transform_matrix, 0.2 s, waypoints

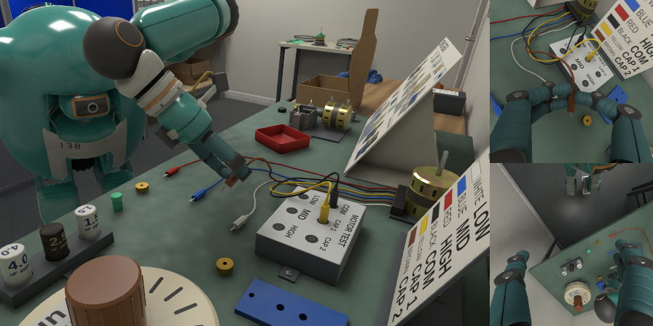R 355 -110 333, 0 0 -100, 0 100 0, 126, tips 0 -75 146, 12 74 147, -12 74 147. L 664 128 102, 32 60 -73, 95 -17 28, 4, tips 0 12 129, 12 -7 131, -12 -11 131. Base. Camera 1033 -115 338, -75 50 -44, 53 84 5
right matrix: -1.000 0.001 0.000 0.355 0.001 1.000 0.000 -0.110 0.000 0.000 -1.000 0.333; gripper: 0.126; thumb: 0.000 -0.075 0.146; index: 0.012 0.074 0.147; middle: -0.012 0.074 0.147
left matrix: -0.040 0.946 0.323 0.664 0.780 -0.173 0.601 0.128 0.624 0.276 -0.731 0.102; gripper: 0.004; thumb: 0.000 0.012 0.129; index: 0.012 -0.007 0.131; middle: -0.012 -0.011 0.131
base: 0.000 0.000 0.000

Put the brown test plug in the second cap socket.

left matrix: -0.006 0.917 0.398 0.677 0.688 -0.285 0.667 0.133 0.725 0.278 -0.630 0.106; gripper: 0.000; thumb: 0.000 -0.002 0.120; index: 0.012 0.005 0.123; middle: -0.012 0.002 0.123
